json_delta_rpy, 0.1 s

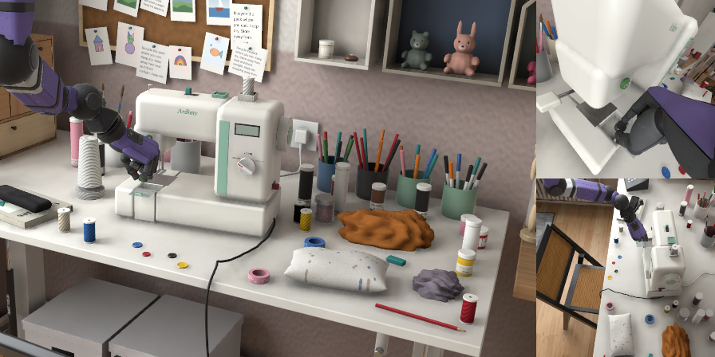R 347 -103 911, 33 9 -94, 27 -96 0, 0, tips 15 33 122, 16 64 122, 7 33 73, -8 29 67, -17 31 60. Base. Camera -1121 -622 1455, 93 15 -33, 17 -98 6

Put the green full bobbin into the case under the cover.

{"arm": {"position": {"x": 3.8, "y": -3.2, "z": -4.4}}}
